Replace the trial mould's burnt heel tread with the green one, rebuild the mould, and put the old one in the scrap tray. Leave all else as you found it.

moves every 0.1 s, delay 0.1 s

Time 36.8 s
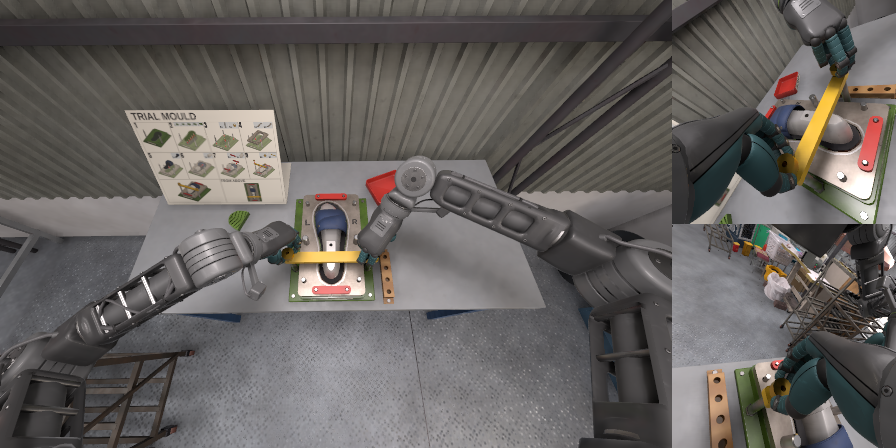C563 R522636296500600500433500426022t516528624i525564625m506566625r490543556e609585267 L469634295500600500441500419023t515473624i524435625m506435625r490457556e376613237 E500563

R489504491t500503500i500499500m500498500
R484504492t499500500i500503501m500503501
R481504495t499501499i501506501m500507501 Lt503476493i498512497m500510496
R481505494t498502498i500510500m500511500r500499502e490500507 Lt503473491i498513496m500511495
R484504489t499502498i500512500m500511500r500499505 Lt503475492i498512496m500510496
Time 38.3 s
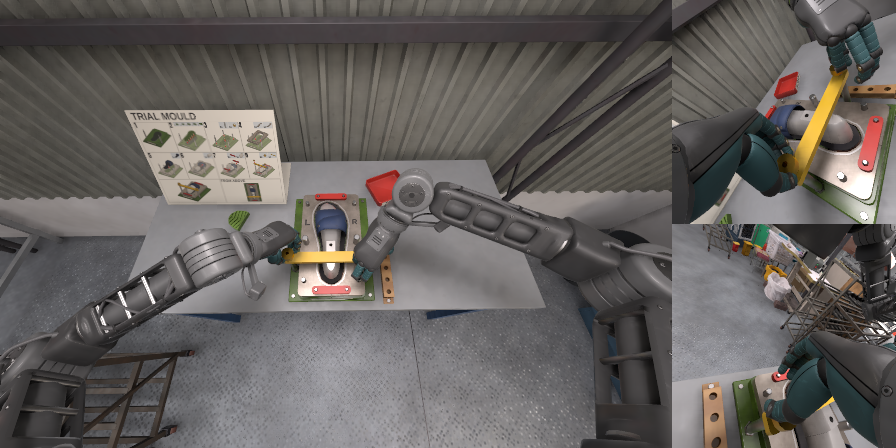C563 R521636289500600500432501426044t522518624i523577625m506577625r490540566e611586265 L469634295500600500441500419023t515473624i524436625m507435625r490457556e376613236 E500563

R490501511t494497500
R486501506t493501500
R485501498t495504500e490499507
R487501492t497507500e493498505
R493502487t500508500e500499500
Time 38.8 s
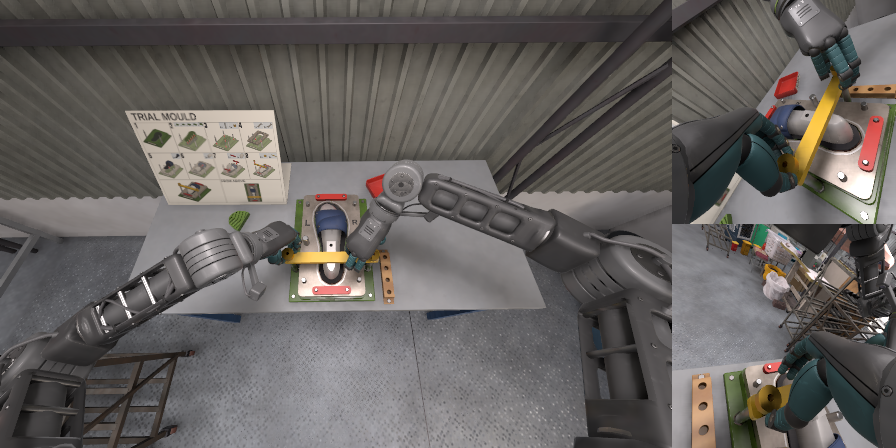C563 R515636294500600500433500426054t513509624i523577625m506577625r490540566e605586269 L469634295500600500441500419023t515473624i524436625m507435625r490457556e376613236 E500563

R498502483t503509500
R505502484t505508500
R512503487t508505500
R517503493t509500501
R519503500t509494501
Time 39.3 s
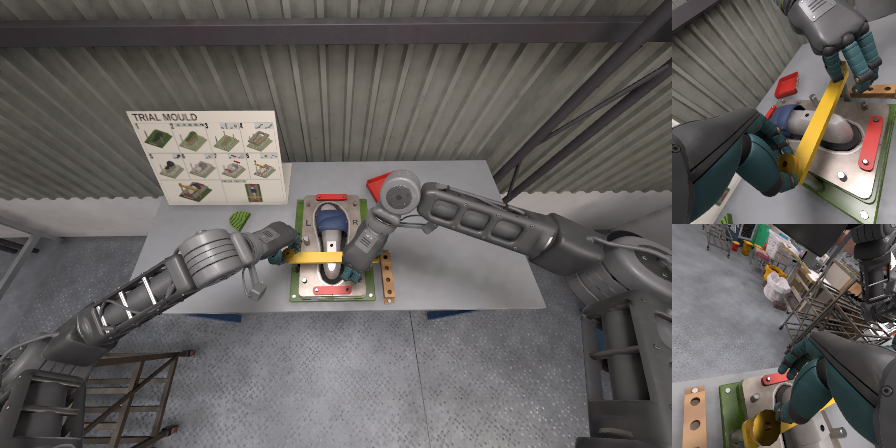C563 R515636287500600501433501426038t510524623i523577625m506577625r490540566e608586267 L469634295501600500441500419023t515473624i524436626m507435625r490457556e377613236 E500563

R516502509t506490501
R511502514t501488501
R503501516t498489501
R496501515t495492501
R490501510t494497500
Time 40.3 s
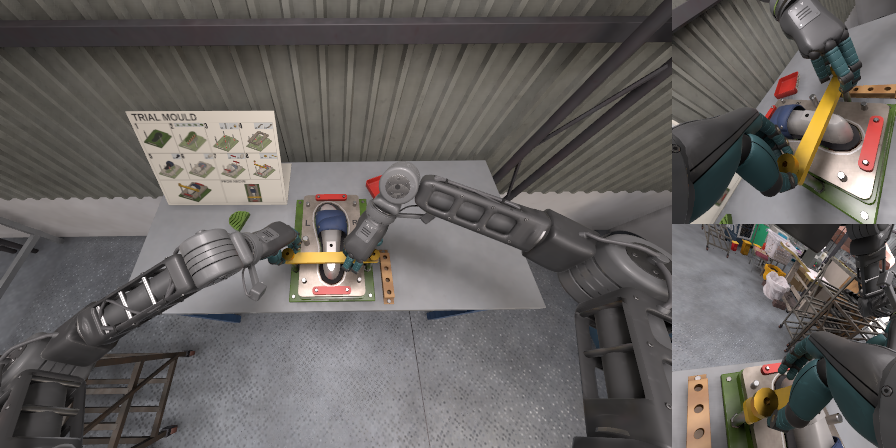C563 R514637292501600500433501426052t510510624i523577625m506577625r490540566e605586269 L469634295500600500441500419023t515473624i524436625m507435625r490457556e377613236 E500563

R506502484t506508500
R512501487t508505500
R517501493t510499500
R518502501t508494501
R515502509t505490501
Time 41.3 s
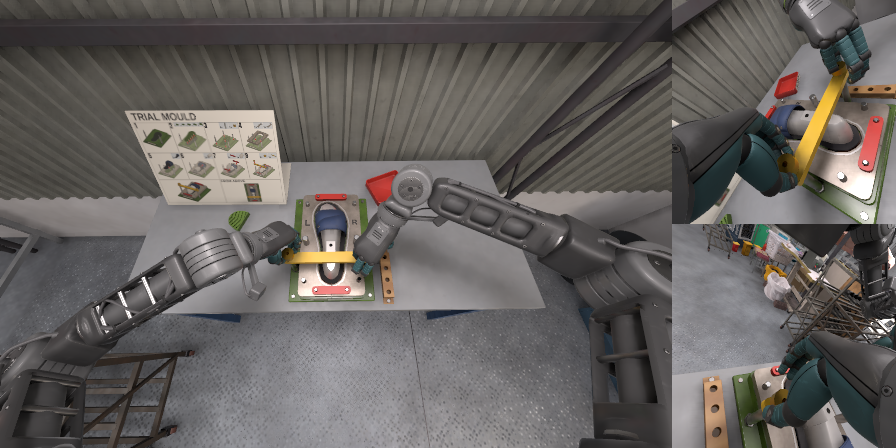C563 R520637293501600500433500426050t518512624i523577625m506577625r490540566e609586267 L469634295500600500441500419023t515473624i524436625m507435625r490457556e376613236 E500563

R507499507t497504500
Rt499504500
hold
R500500500t500505500i500495500m500495500
hold
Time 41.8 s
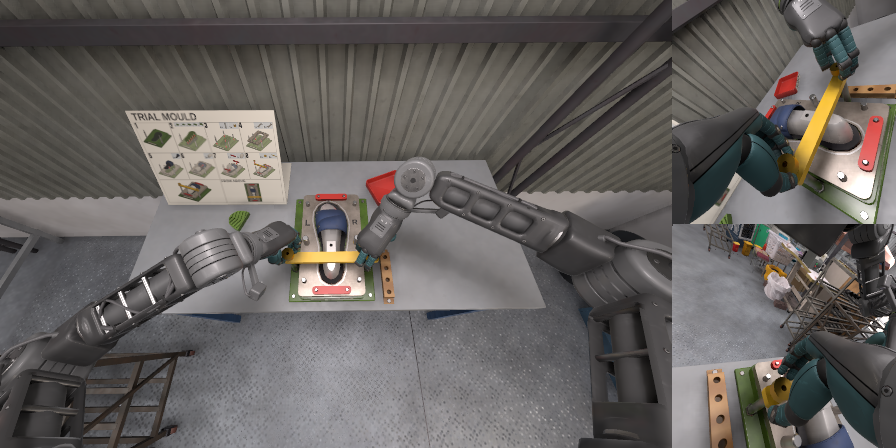C563 R522636296501600500433500426045t515516624i523576625m506576625r490540566e609585266 L469634295500600500441500419023t515473624i524436625m507435625r490457556e376613236 E500563

Rt500504500i500495500m500495500
Rt500504500i500495500m500495500
Ri500495500m500495500
Rt500504500i500495500m500495500
Rt500504500i500495500m500495500
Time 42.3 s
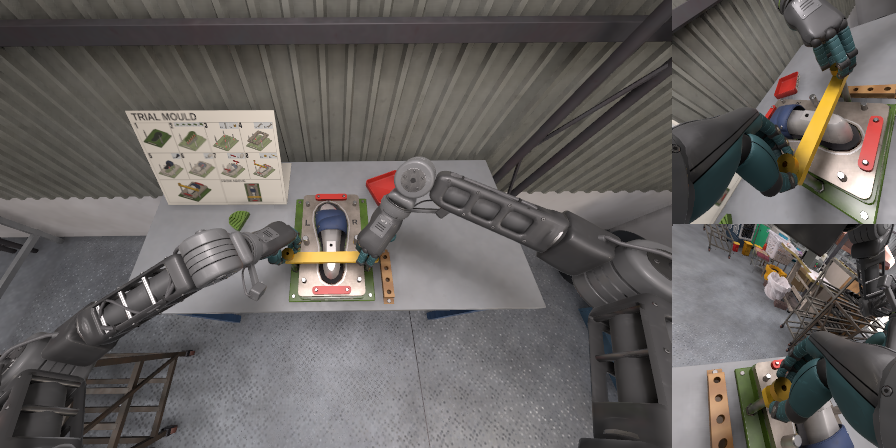C563 R522636296501600500433501426031t515522624i523568625m506569625r490540566e609585266 L469634295500600500441500419023t515473624i524436625m507435625r490457556e376613236 E500563

Rt500504500i500495500m500495500
Rt500504500i500499500m500500499
Rt500505499i500497499m500497498
Rt501516496i499492498m500492497r500500497
Rt502525492i498487496m499486495
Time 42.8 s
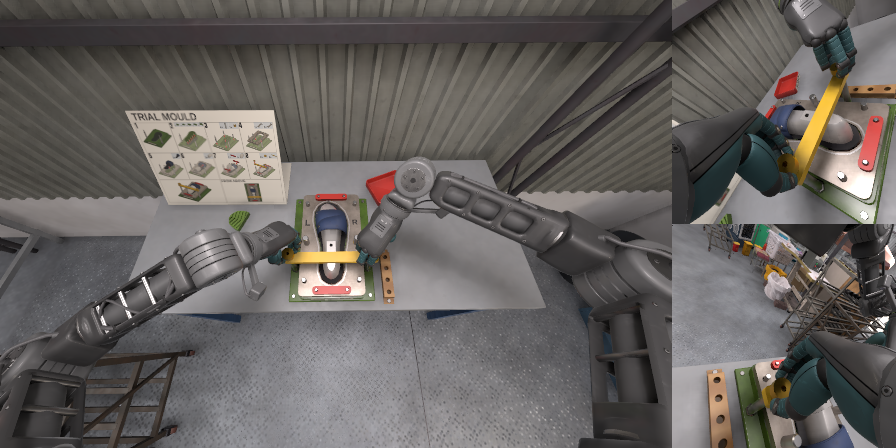C563 R522636296501600500433501426025t515526624i524565626m506566625r490540566e609585266 L469634295500600500441500419023t515473624i524436625m507435625r490457556e376613236 E500563

Rt503526491i498486495m499486494r500500497
R500499500t503527490i498485495m499485494r500500497
R500497501i498486495r500500497
R500495501
R500495500t502526491m500485494r500500497
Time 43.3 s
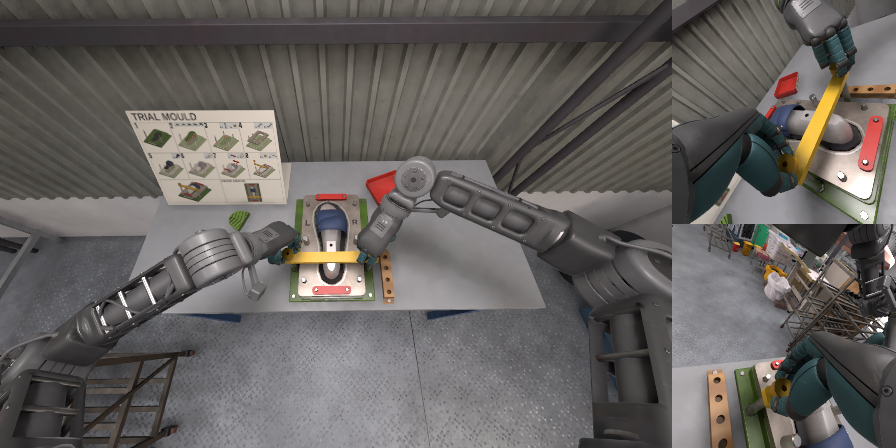C563 R523636296501600500433501426022t516527624i524563625m505565625r490540561e609585266 L469634295500600500441500419023t515473624i524436625m507435625r490457556e376613236 E500563

R500497500
hold
Rr500501498
hold
R500499500 L500498500
R500494500r500501499 L500493500
R501488502500501500500 L498487500500501500500
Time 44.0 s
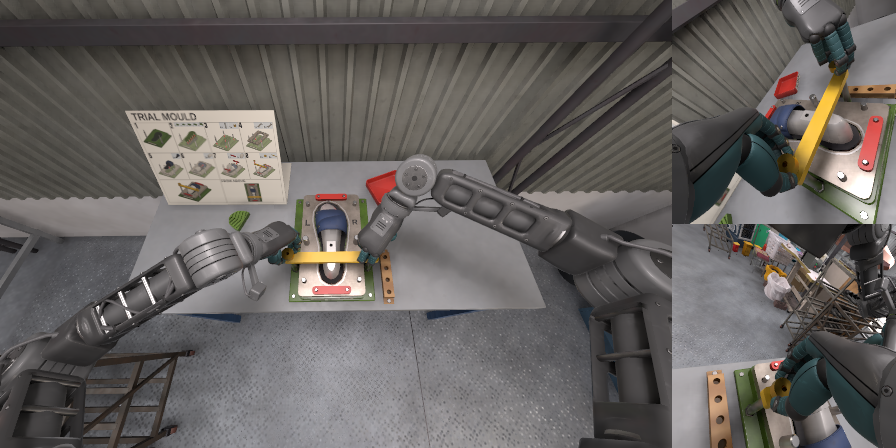C563 R523635296501600500433501426022t516527624i524563625m506565625r490541557e609585266 L469634295500600500441500419023t515473624i524436625m507435625r490457556e376613236 E500563

R505485510500506500500e504491499 L487487499500504500500
R511489518500512500500e508490496 L476493498500508500500
R515507525500517500500 L470513496500509500500
R518525529500521500500 L470533496500509500500
R519535529500521500500 L476545496499508500500
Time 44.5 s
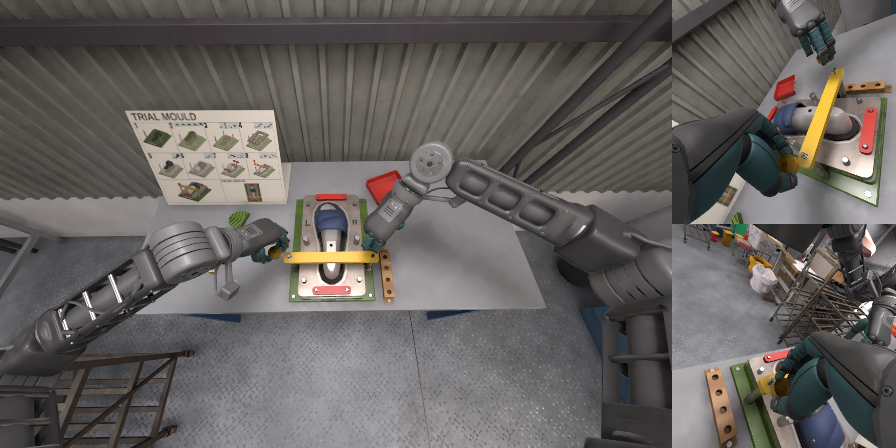C563 R527631303501600500422501438022t516527624i524563625m506565625r490542556e612582265 L461632294500600500433501425023t515473624i524436625m507435625r490457556e369606230 E500563

R518538528501520500500 L482549497500506500500
R518539528501520500500t501527490r500501499 L485551498500505500500
R517539528501519500500e501512495 L485549498500505500500
R516539527500518500500e498510498 L490540499
R515537524500517500500 L495529500500501500500
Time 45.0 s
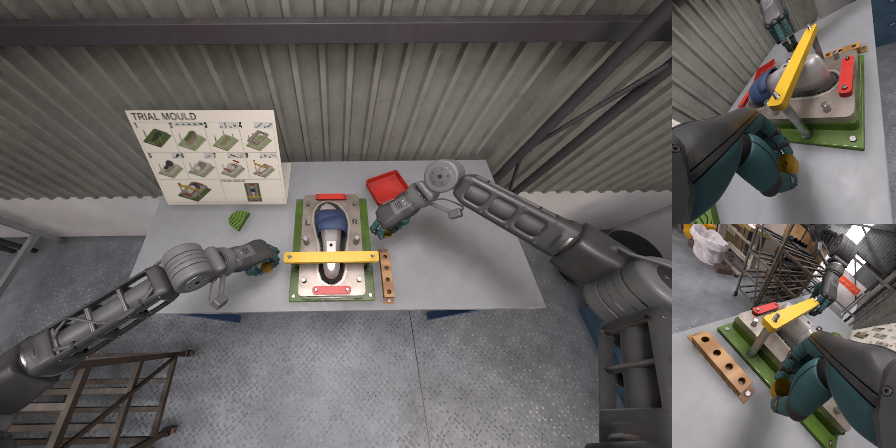C563 R537651319500600500404500472022t515527624i524563625m506565625r490543556e614589261 L450658293501600500425500434023t515473624i524436625m507435625r490457556e363602218 E500563

R510531516501511500500 L499519500
R505525507501505500500 L500512499
R501517502 L499506499
R500511500
R499505501 L500500501
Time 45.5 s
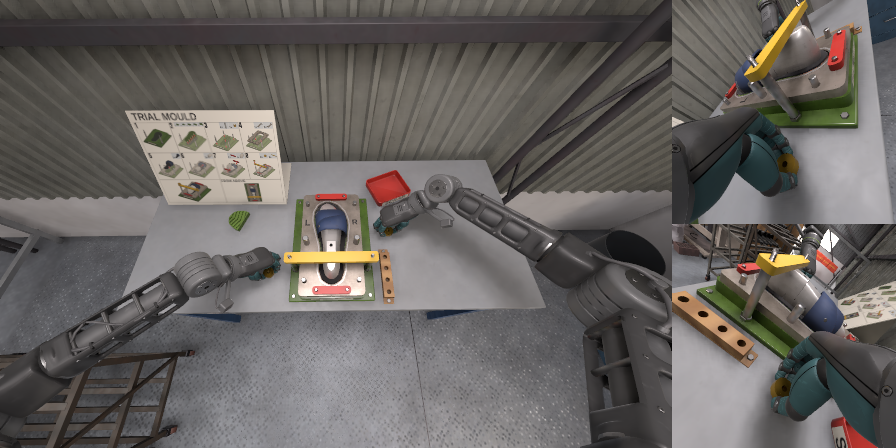C563 R541667326500600500401500490022t515527624i524563625m506565625r490543555e612595261 L449668293501600500424500435023t515473624i524436625m507435625r490457556e365605217 E500563

hold
R500500500
hold
Rt501520494i498490497m500488496 Lt501479494i499511497m499510496
Rt500507499i499496499m500496499 Lt500493498i500504499m500504499
Rt500499500i500501500m500501500 Lt500501500i500499500m500499500
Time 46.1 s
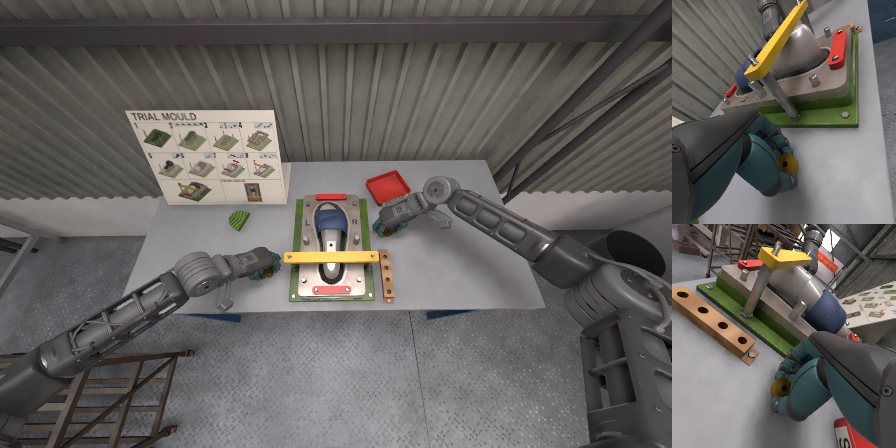C563 R541669326500600500401500490022t515527624i524563625m506565626r490543555e612596261 L449668293501600500424500435023t515473624i525436626m507435625r490457556e365605217 E500563

Rt500497500i500503500m500503500 Lt500503500i499497500m500497500
Rt500496500i500505500m500505500 Lt500504500i499495500m500495500
Rt500490500i500513500m500512500r500498504 Lt500510500i499487500m500488500r500502504
Rt500492500i500511500m500510500r500497506 Lt500508500i500490500m500491500r500503506
Rt500495500i500507500m501506500r500498508 Lt500505500i500494500r500502508
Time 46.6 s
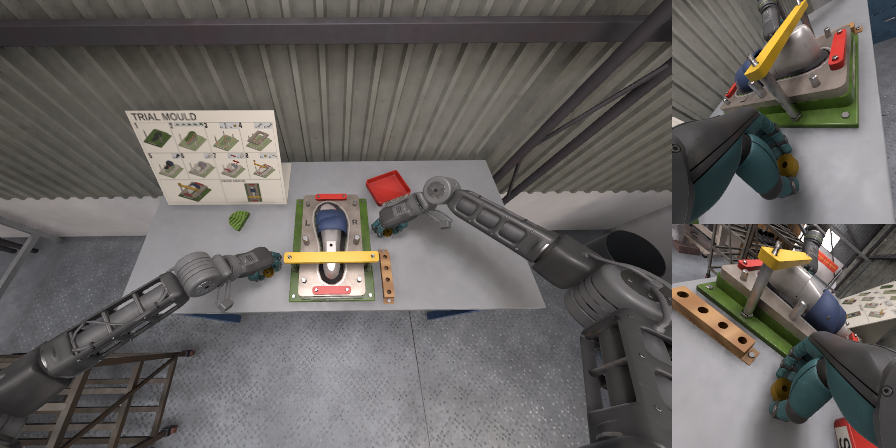C563 R541669326500600500401500490039t515519624i524572625m506574626r490542557e612596261 L449668293501600500424500435039t515481624i524427626m507426625r490458558e365605217 E500563

Lt500501500
Rt500501500r500500505 Lt500499500r500500504
hold
hold
Lr500500501
hold
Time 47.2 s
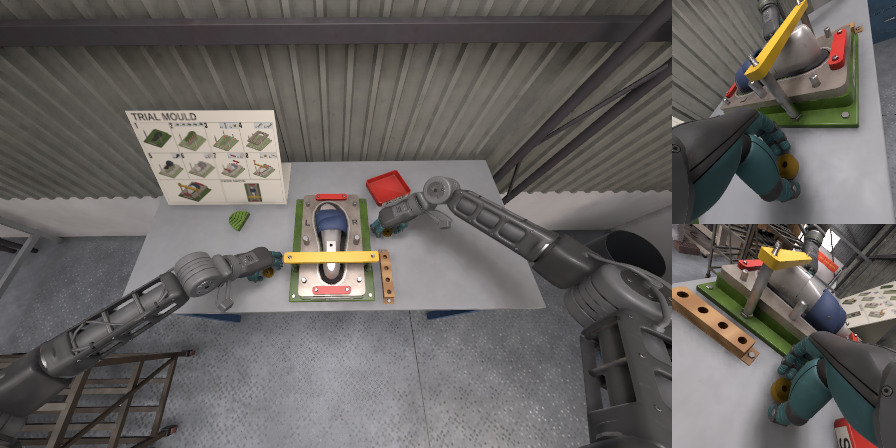C563 R541669326500600500401500490044t515517624i524576625m507577626r490540566e612596261 L449668293501600500424500435044t515483624i524424626m507423625r490460565e365605217 E500563

R500499500 L500498500
R500494500 L500492500
R500487500 L500484500
R500482501 L502474501500499500500
R500479500 L505466501500498500500t500498500i500502500m500501500
R500474500e506486500 L509457501500495500500t500499500i500501500
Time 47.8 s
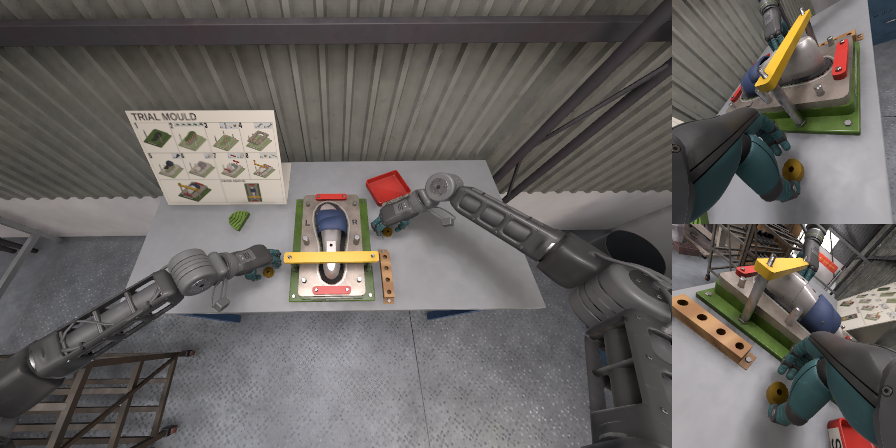C563 R541664326500600500401500490044t515517624i524576625m507577626r490540566e613594260 L449662293501600500425500434044t515483624i524424626m507423625r490460566e363603217 E500563

R500471500 L513451501500493500500
R500474501 L516448502500492500500
R500481500 L519451502500490500500e510506524
R500490500 L530464502500484500500
L543479503500478500500
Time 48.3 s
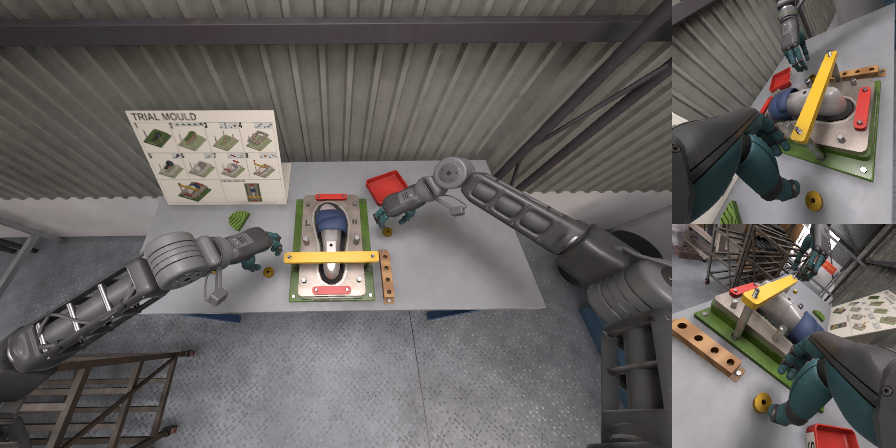C563 R541651326500600500401500490044t515517624i524576625m507577626r490540566e615588260 L456636293500600500434500425042t515482624i524425626m507424625r490460566e365602225 E500563

L552491504500474500500
L555498504500472500500
L554501504500471500500
L551502503500472501500
L541501502500478501500
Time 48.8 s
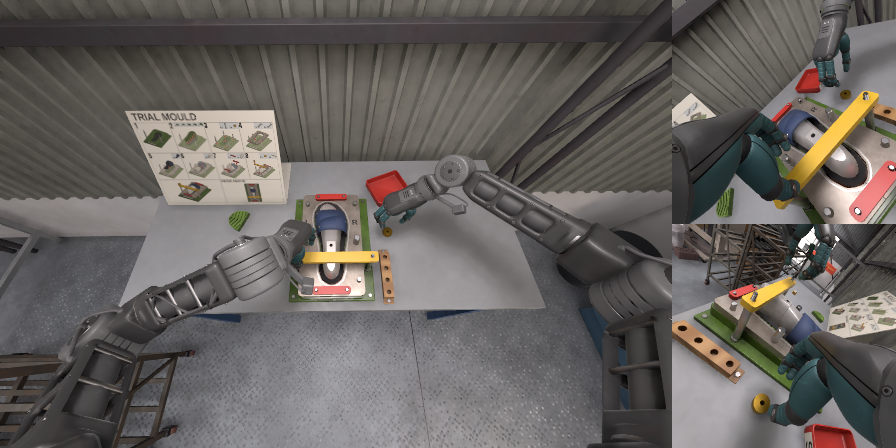C563 R541650326500600500401500490044t515517624i524576625m507577626r490540566e615588260 L483630295501600500477500403042t515482624i524425626m507424625r490460566e397622250 E500563

L529500501500485500500
L514501500500493500500
hold
L499500500500500500500
hold
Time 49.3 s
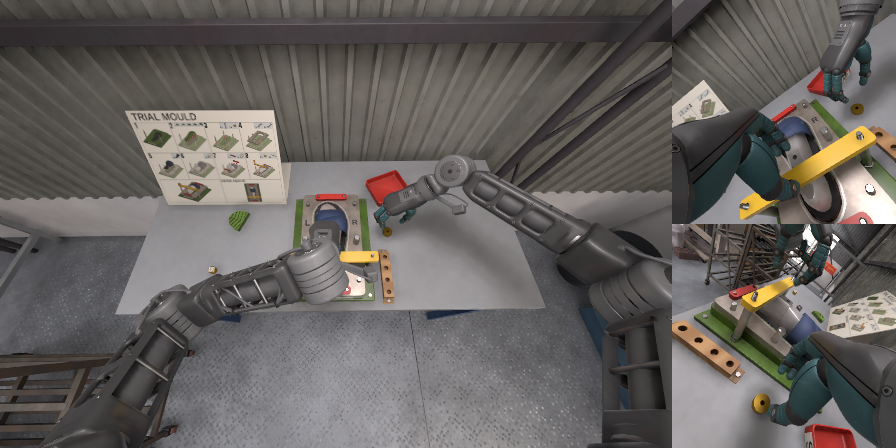C563 R541650326500600500401500490044t515517624i524576625m507577626r490540566e615588260 L496631296500600500501500400042t515482624i524425626m507424625r490460566e416626258 E500563

L500501500
L500508499e495500499
L500514498
L500517498
L500518499
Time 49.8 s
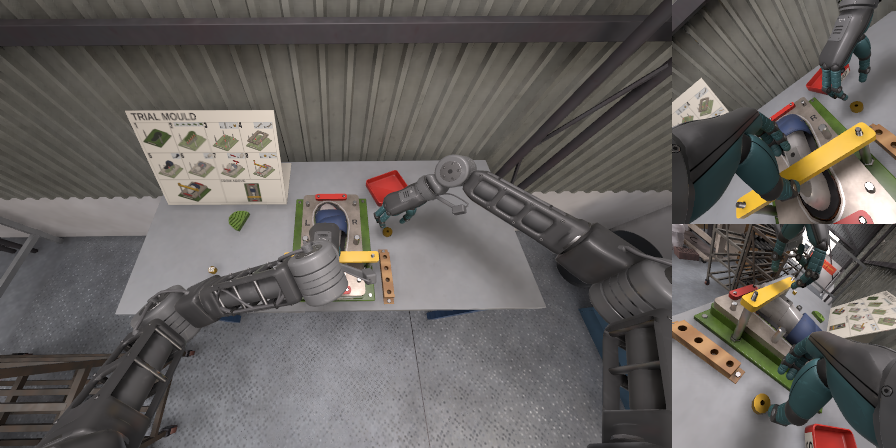C563 R541650326500600500401500490044t515517624i524576625m507577626r490540566e615588260 L496633296500600500501500400042t515482624i524425626m507424625r490460566e415626258 E500563

L500515500
L499511500
hold
L500501500
L501500500
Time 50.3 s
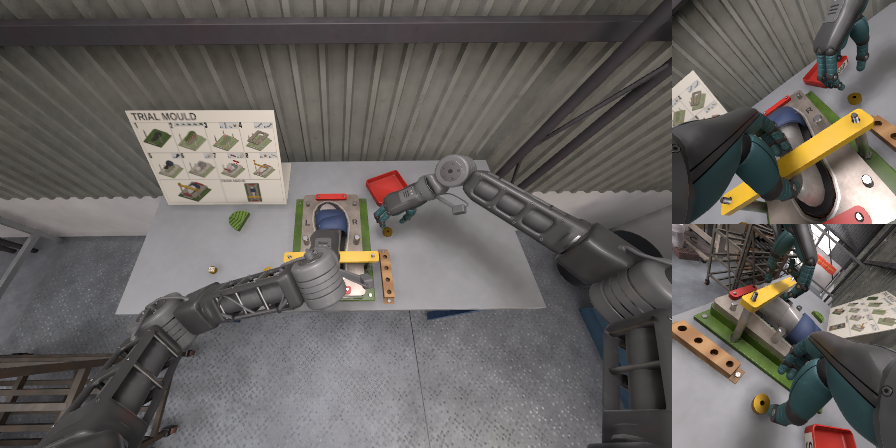C563 R541650326500600500401500490044t515517624i524576625m507577626r490540566e615588260 L496640295500600500501500400042t515482624i524425626m507424625r490460566e413628254 E500563

Lt500495500i500506500m500505500
hold
Lt500495500i500506500m500505500
Lt500496500i500506500m500505500
Lt500496500i500506500m500505500
Lt500496500i500506500m500505500
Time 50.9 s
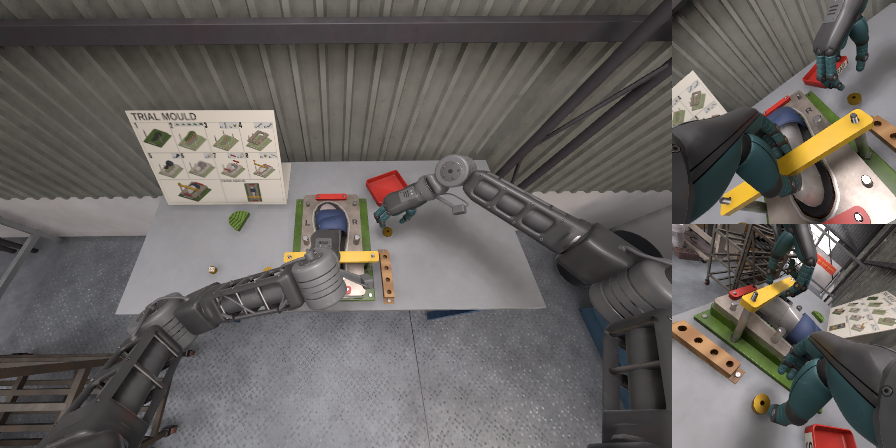C563 R541650326500600500401500490044t515517624i524576625m507577626r490540566e615588260 L496640295500600500501500400031t515477625i524432626m507430625r490460566e413628254 E500563

Lt500495500i500501499m500505500
Lt500500499m500505500
Lt500494499i499506499m500503499
Lt501483495i498512497m499507496r500500498
Lt503472491i498516496m499511494r500500497
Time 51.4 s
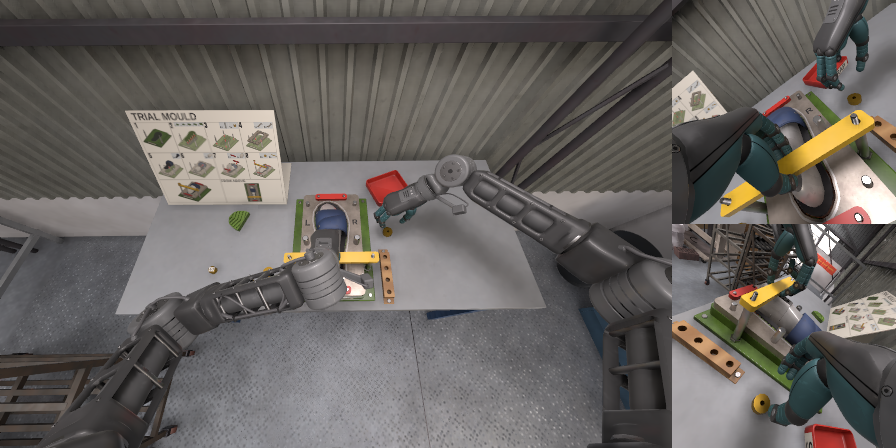C563 R541650326500600500401500490044t515517624i524576625m507577626r490540566e615588260 L496640295500600500501500400025t515475624i524434625m507435626r490460566e413628255 E500563

Lt503471490i498516495m499512495
Lm499512495r500500497
Lr500500497
hold
Lt503472490r500500497
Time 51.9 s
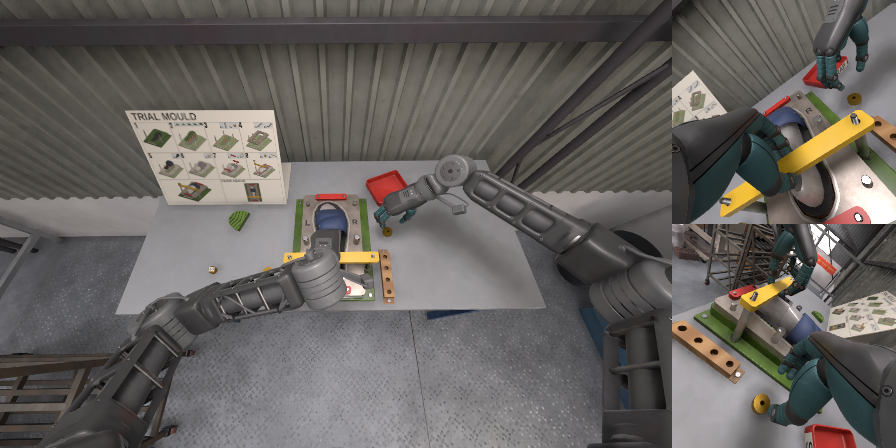C563 R541650326500600500401500490044t515517624i524576625m507577626r490540566e615588260 L496640295500600500501500400022t515473624i524436626m506435625r490460562e413628254 E500563

hold
Lr500499497
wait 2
L500499500r500499498
L500497500
L500495500
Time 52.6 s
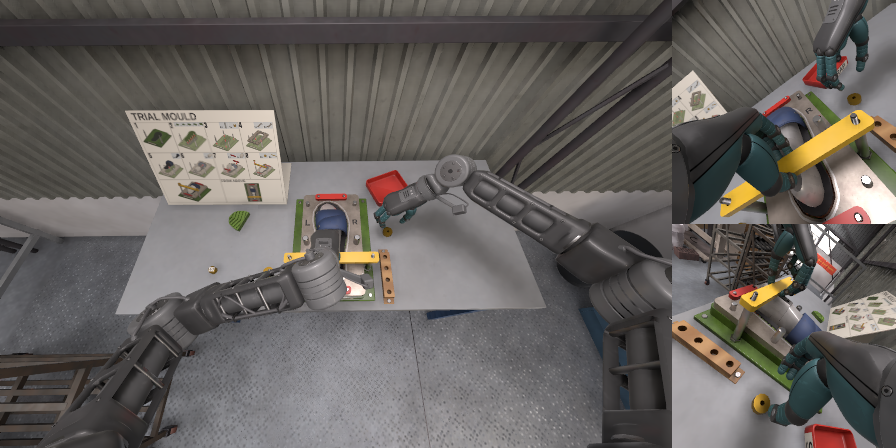C563 R541650326500600500401500490044t515517624i524576625m507577626r490540566e615588260 L496640295500600500501500400022t515473624i524436626m506435625r490459557e413628254 E500563

L500492500
L500490501
L500490501
L500492500
L500494500
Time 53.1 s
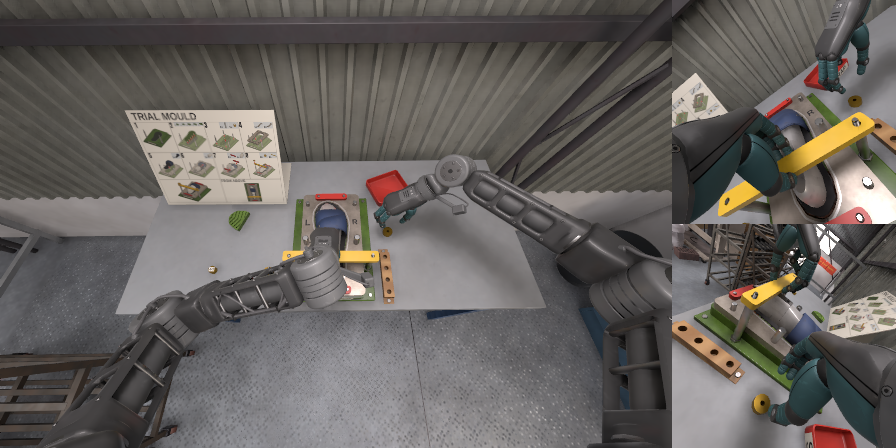C563 R541650326500600500401500490044t515517624i524576625m507577626r490540566e615588260 L496637295500600500501500400022t515473624i524436626m506435625r490458556e414627256 E500563

L500495501
hold
hold
L500497500
L500495500
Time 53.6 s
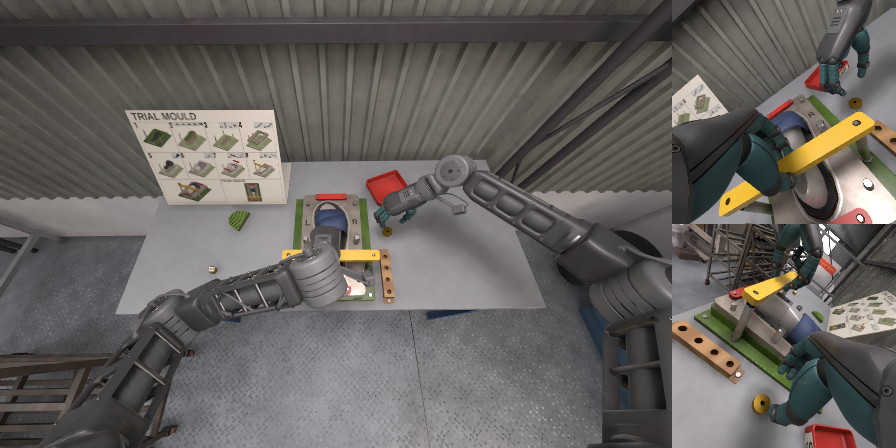C563 R541650326500600500401500490044t515517624i524576625m507577626r490540566e615588260 L496636295500600500501500400022t515473624i524436626m506435625r490458556e414627256 E500563

L500491501
L500487501
L501484501
L499483501
L491483502
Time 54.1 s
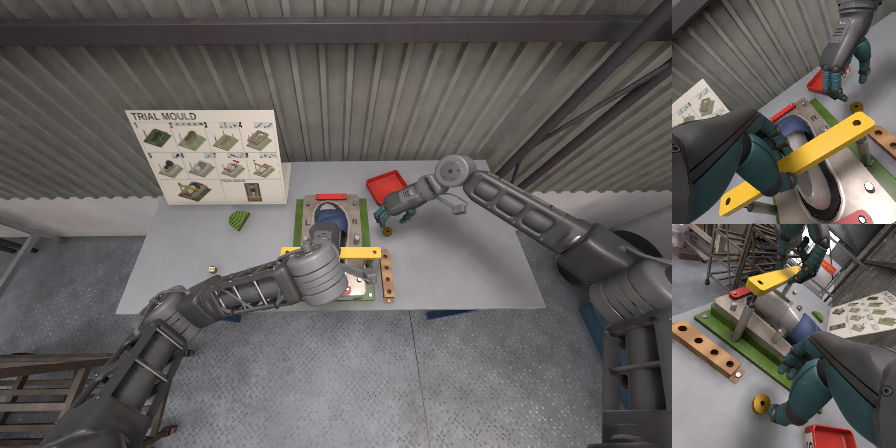C563 R541650326500600500401500490044t515517624i524576625m507577626r490540566e615588260 L496631295500600500501500400022t515473624i524436626m506435625r490458556e416626258 E500563

R498499500t500494500i500506500m500505499 L479484504e484493500
R491496498500501500500t500489500i500511500m500510499 L463490507e467492492
R482491495m500510500 L451496509
R471486491500502500500 L445499510
R463481488500502500500 L445499510t502472490i497517494m500512495r500499500
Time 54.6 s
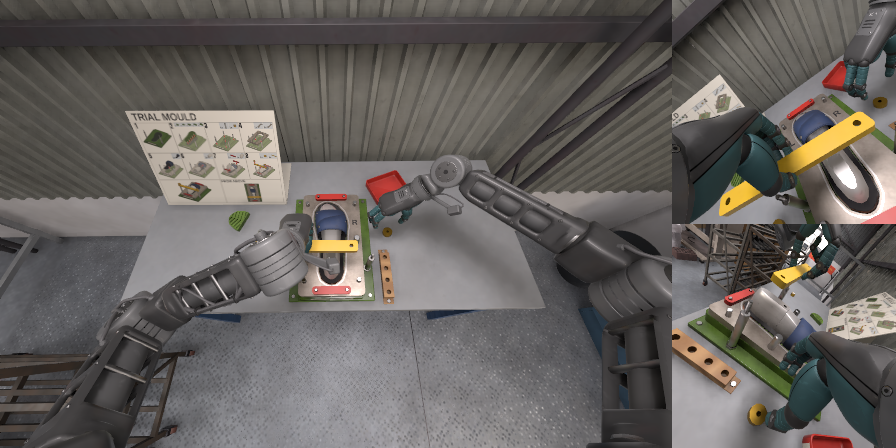C563 R536647325500600500400500491064t514508624i524586625m507586625r490540566e615587261 L478626299500600500501500400022t515473624i524436626m506435625r490458556e403623255 E500563

R459479487500502500500 L446504511
R458480487500503500500e488492512 L447510510
R457484486500503500500e485491514 L450519509
R456488486500502500500e483495514 L454526509
R456494486500502500500e480498515 L456531509e467478463
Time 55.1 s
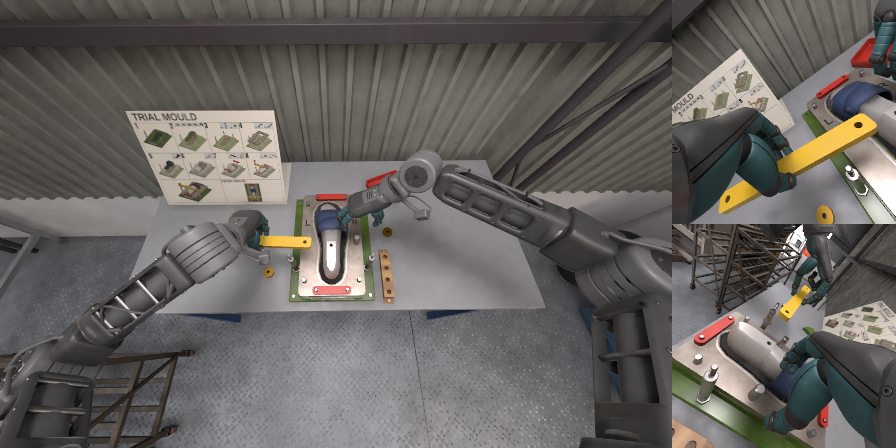C563 R513638317501600500400501496066t515507624i524587625m507587626r490540566e609584267 L450634304500600500501499400022t514473624i524436626m506435625r490457556e378616235 E500563

R459499487500502501500e479499514 L456532508
R467502490500502501500 L456532508
R478503493 L458532508
R490502497 L460533508
L464534507
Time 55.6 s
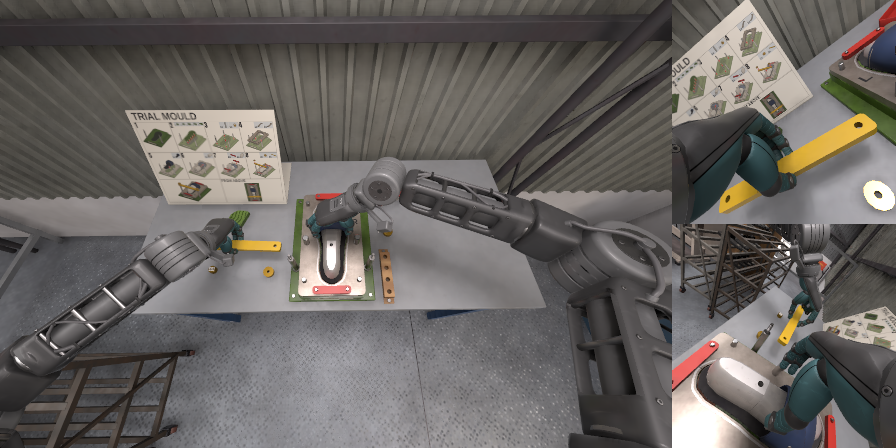C563 R496637311500600500400500499066t515507624i524587625m507587626r490540566e599583273 L426652309500600499501499400022t514473624i524436626m506435625r490457556e364604218 E500563

L477532505
L490527502
L499519501
L500511500t505472490
L499504500
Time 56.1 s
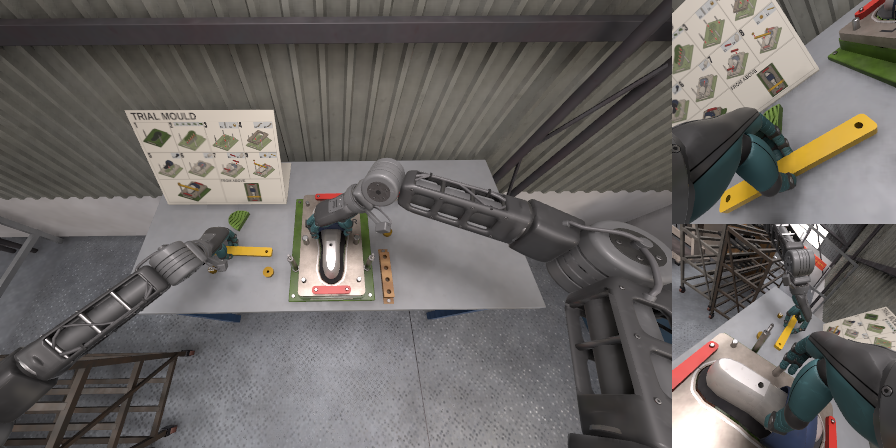C563 R496637311500600500400500499066t515507624i524587625m507587626r490540566e599583273 L418667310501600500501500400022t514473624i524436626m506435625r490457556e363603214 E500563

hold
hold
L501498501
R500502501 L501499501t503478493i498513496m500509496
R499511501 L500499501t501492498i499504499m500503499
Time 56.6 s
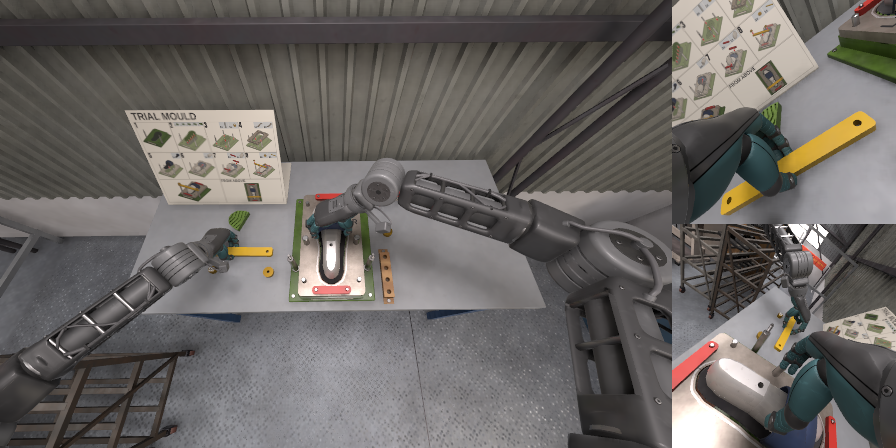C563 R496637311500600500400500499066t515507624i524587625m507587626r490540566e599583273 L418669310501600500502500400022t515473624i524436626m506435625r490457556e363604213 E500563

R498520501 Lt500501500i500499500m500499500
R498527501 Lt500503500i500497500m500497500
R499528501 Lt500504500i500495500m500495500
R500523500 Lt500509499i500488499m500489500r500502504
R500515500t500507500i500494500m500494500 L500499500i500491499m500492500r500503506
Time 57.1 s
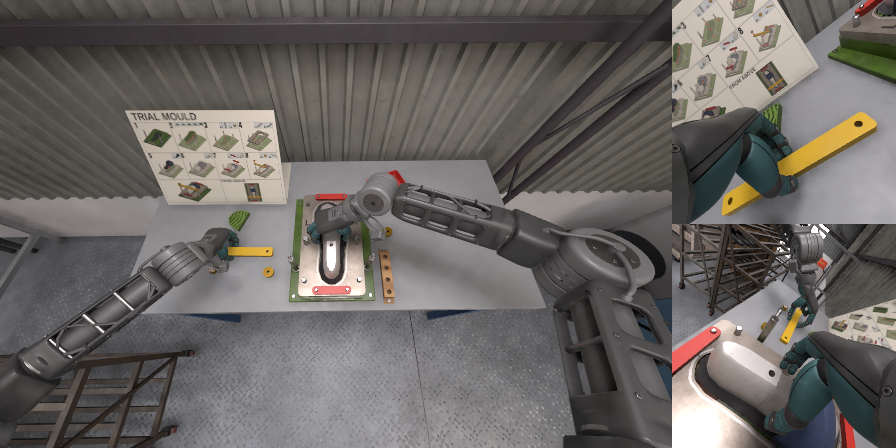C563 R495649312500600500400500499066t515507624i524587625m507587626r490540566e597589273 L418668310501600500502500400030t514477624i523432626m507431625r490457556e364604213 E500563

R500508500t500513500i500488500m500488500 L500494499t501504500r500502508
Rt500513500i500488500m500488500e500496501 L500488500i500499500
Rt500511500i500488500m500487500 L500483500r500500504
Rt500497500i500488500m500500499 L500479500t500499500
Rt501513498i499494499m499492497r500500499 L500474500t500499500
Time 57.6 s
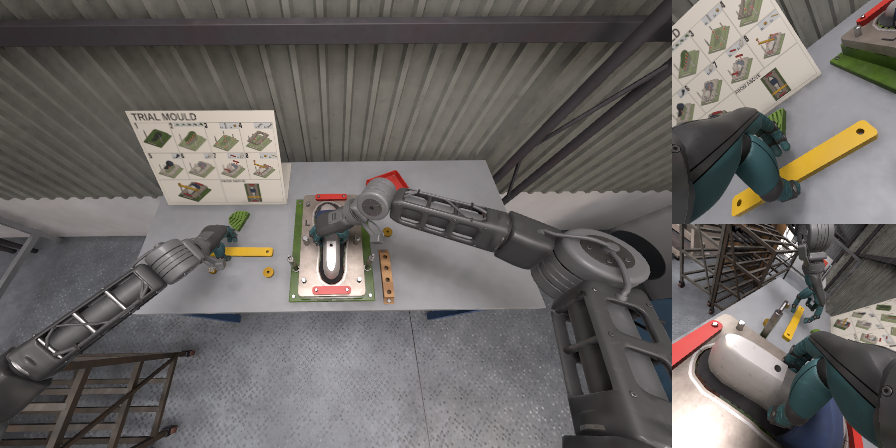C563 R495652312500600500400500499047t515515625i524575626m507578626r490540566e597590273 L418662310500600500502500400043t515483624i523424625m507424625r490460565e363602214 E500563

Rt503530493i498488497m499486495r500500497 L500471500r500500501
Rt504544486i497484495m499481494 L501475500
Rt504541486i498482495r500500497 L500481500
Rt504542486i498479495m499478494r500500497 L500490499500500500500
Rm499478493 L500497500
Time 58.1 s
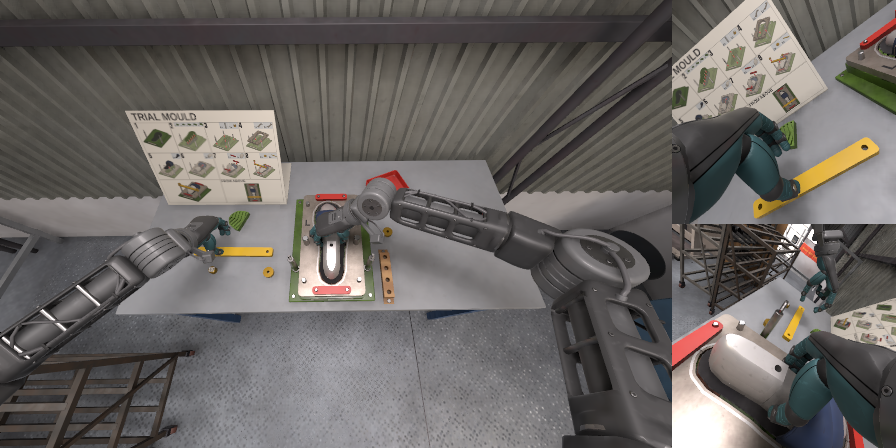C563 R495652312500600500400500499044t515517624i523575625m506577625r490540562e597590273 L418650310500600500501500400042t515482624i523424625m507424625r490460566e360596214 E500563

Rr500500497
hold
Ri498479494r500501497
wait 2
Rr500501498
hold
L500500499
hold
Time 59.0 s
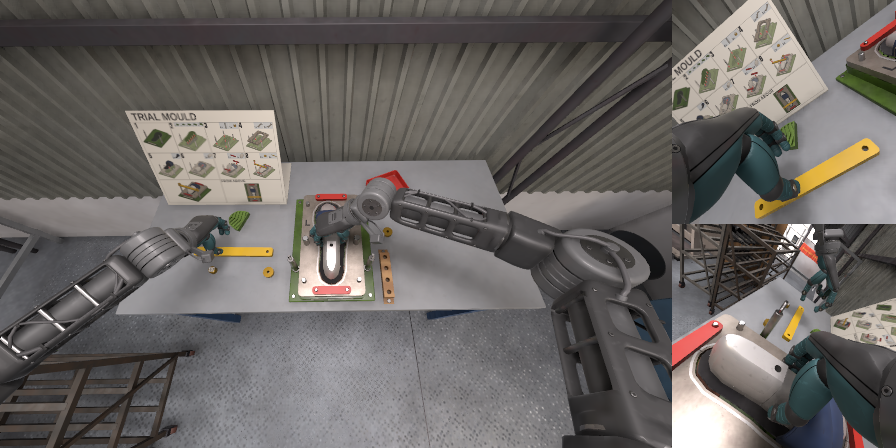C563 R495652312500600500400500499044t514516624i524574625m506576625r490542556e597590273 L418650310500600500501500400042t515482624i523424625m507424625r490460566e360596214 E500563

hold
hold
R500492496508500500500
R501484492516500500500 L502499500500500499500t500506500i500494500m500494500
R500478489519500501500 L511496499500502494500t500509500i500491500m500491500
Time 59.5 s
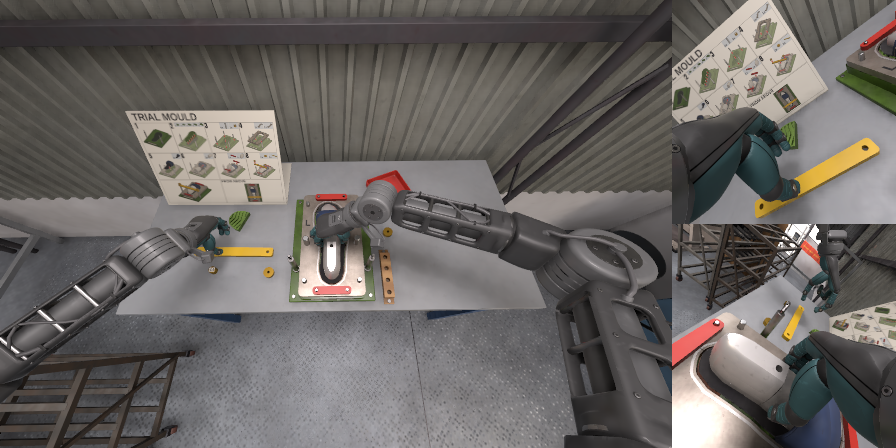C563 R495650311501599511400501499044t515516624i524574625m506576625r490542556e600587272 L418650310501600500502500400044t515483624i524424625m507423625r490460566e360595214 E500563

R500475490518500501500 L520492499500504488500
R499472489517499501500 L529489498500507481500
R499472489515499501500 L537487497499508476500
R499472493510500500500 L540486497498509474500
R502470498 L542486498497509474500
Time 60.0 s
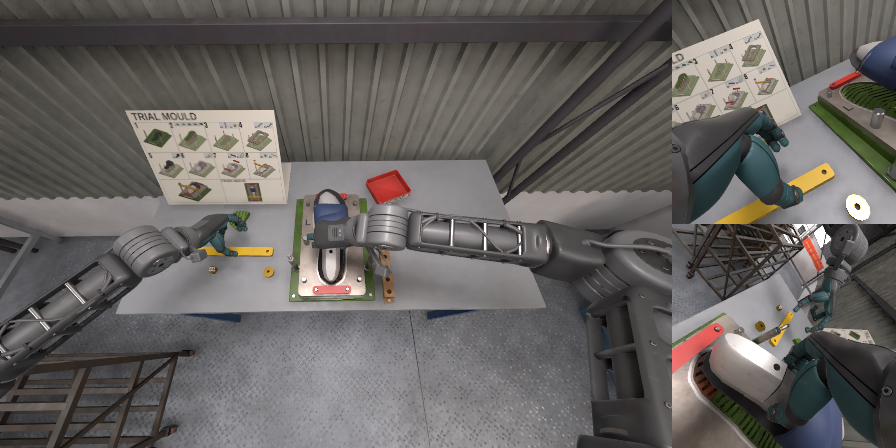C563 R495638306499593538400500498044t515516625i524574625m506576625r490542556e606583269 L434644308531595497490500400060t515491624i524416625m507416625r490460566e360594214 E500563

R511462501 L541486499496509474500
R522456502t502542485m500479493r500501500e518476489 L542487499495509474500
R534460501e527479480 L543487498494509474500
R543467500e534483471 L543488498494509474500
R549478500e536489464 L543493498493508475500
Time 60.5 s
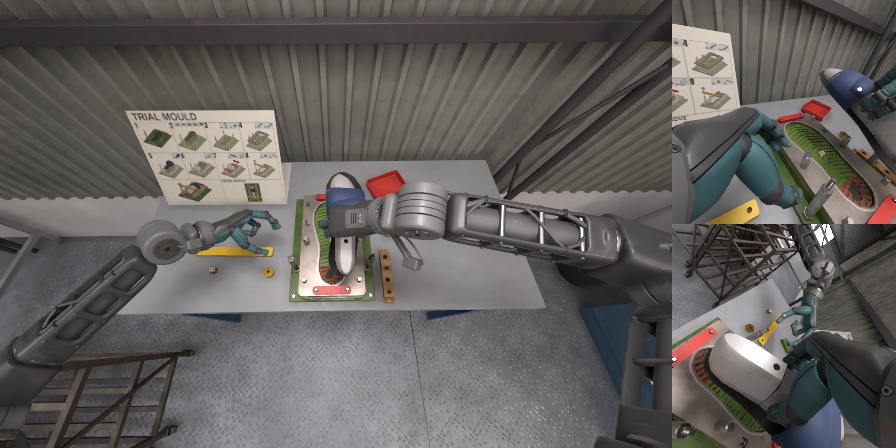C563 R506619306500592539400500499044t515516624i524574625m507576625r490543556e614574264 L458635306570569480473500404060t515491624i524416625m507416625r490460566e365606217 E500563

R551488500500501500500e535494460 L544498497491508475500
R553497501e532498457 L544503497490509475500
R553502501e528501456 L543507498490509477500
R551510500e522504458 L535507499492507481500
R549518500e519502460 L525506499494505487500
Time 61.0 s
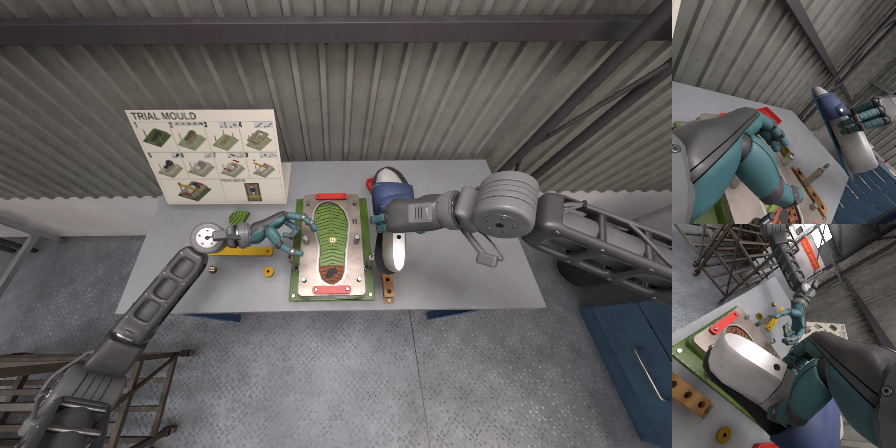C563 R535616306500592540400500499044t515516624i524574625m507576625r490543556e632571242 L482634304587527459457500410060t515491624i524416625m507416625r490460566e383628223 E500563

R548522500 L512504499497502494500
R548521501500501500500 L503501500499500498500
R548522501
R549522500t501542485
R549521500
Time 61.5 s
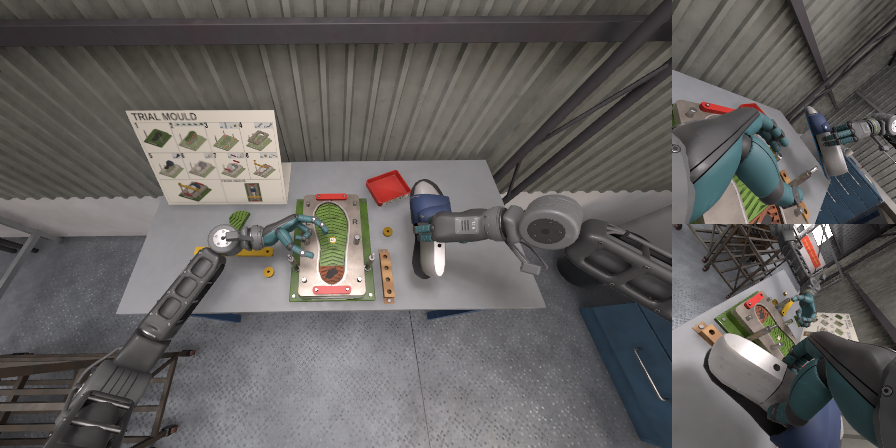C563 R561629306500592539400500500044t515516624i524574625m507576625r490543556e640573222 L487635304588517455454500411060t515491624i524416625m507416625r490460566e391634224 E500563

R548521500
R548521500500501500500
R546520500
R536515501
R525510501
